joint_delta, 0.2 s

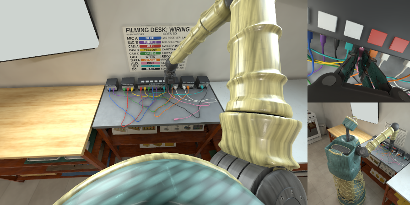R joints 129 30 3 99 -40 -33 35, 731 -431 46, 0 0 -100, -36 -93 0, 11. Torso joints 657. Base. Head -24 49. Camera 122 -32 703, 60 -27 -75, -40 -91 0

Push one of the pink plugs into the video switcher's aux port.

R495501504488503494495489 B500500500
